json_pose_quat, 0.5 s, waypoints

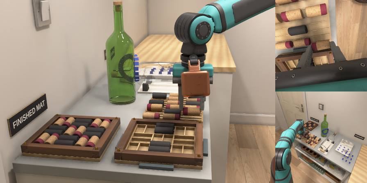R 545 536 65, 0 0 -100, -96 -27 0, 49. Camera 338 1398 405, 38 -87 -32, -92 -39 -3
{"arm": {"position": [0.545, 0.536, 0.065], "rotation": [0.002, -0.796, 0.606, 0.000], "gripper": 0.049}}

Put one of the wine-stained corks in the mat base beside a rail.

{"arm": {"position": [0.605, 0.671, 0.076], "rotation": [-0.001, -0.983, 0.185, 0.000], "gripper": 0.039}}
